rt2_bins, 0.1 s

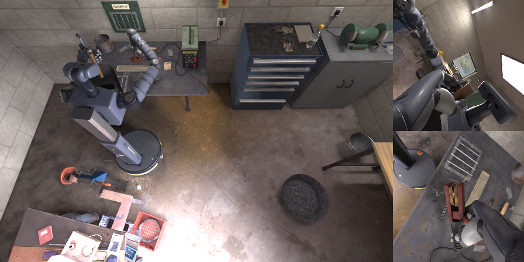R 573 -167 1075, -3 -63 -78, 3 78 -63, 23, tips 15 27 124, 21 66 126, 4 65 126, -12 59 121, -28 61 109. L 293 58 1323, -93 -29 24, -30 95 0, 21, tips 15 -28 124, 20 -65 125, 4 -64 125, -13 -64 121, -27 -61 109. Base. Camera -596 -772 2280, 41 6 -91, 12 -99 -1

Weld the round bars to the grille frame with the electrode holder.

0 128 128 128 127 128 128 234 128 128 128 128 128 128 128 128 128 128 128 128 128 128 128 128 128 128 128 128 128 238 128 128 128 128 128 128 128 128 128 128 128 128 128 128 128 128 128 128
